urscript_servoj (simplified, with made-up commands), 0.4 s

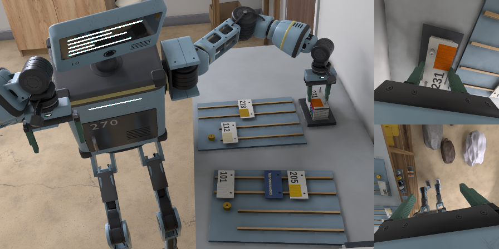R joints 141 37 -70 106 -60 115 -101, 398 -167 363, 0 0 -100, 0 -100 0, 110. L joints 100 128 -94 83 103 -74 -61, 72 769 74, 0 0 -100, -24 -97 0, 55. Torso joints 395. Base. Camera 1407 1 1088, -79 14 -59, 24 97 -9
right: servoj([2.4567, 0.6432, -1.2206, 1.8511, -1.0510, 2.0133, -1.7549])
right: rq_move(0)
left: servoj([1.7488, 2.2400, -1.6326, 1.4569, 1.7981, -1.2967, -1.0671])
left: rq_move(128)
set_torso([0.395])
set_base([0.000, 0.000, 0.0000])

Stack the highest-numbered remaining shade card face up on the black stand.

left: rq_move(98)
